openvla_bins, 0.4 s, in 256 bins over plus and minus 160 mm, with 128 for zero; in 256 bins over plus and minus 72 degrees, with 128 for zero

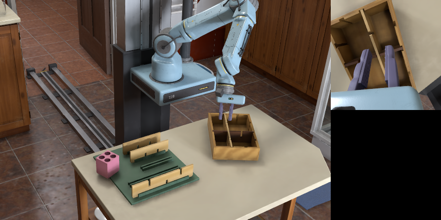R 214 25 1760, -10 99 -2, -99 -10 10, 24. Base. Camera 1029, 3 -86 -50

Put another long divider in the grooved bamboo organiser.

77 156 72 123 159 147 111 128 128 128
